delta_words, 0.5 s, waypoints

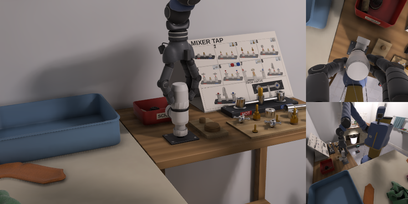R 67 364 1183, -1 100 0, 79 1 61, 48, tips 0 -36 176, 15 35 178, -15 35 178. Base. Camera 513, -1 31 95, 100 5 0

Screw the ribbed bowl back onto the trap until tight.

R down 1 away 2 tipnear 1 cw 61 close 15t500517496i500487497m500488498 B500500500
